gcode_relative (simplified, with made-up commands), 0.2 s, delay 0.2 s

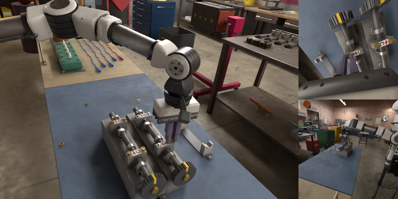R 715 -445 126, 0 0 -100, -93 37 0, 9. Base. Camera 357 -744 530, 56 64 -52, 77 -63 6

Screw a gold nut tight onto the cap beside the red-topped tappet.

G91 G1 X0.0 Y0.0 Z0.0 A0.0 B0.0 C-13.6 S0.5
